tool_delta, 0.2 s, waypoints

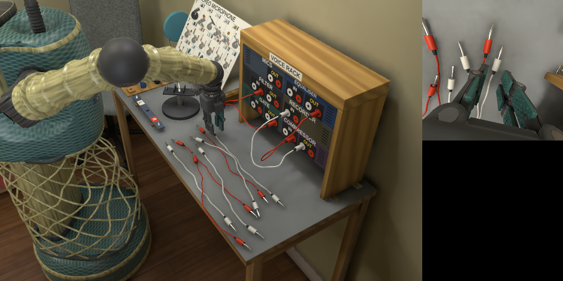R -13 969 1232, 3 100 3, 87 -4 49, 28. Camera 1827, -2 65 76, 100 3 0

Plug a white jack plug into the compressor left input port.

R499502500500500500500
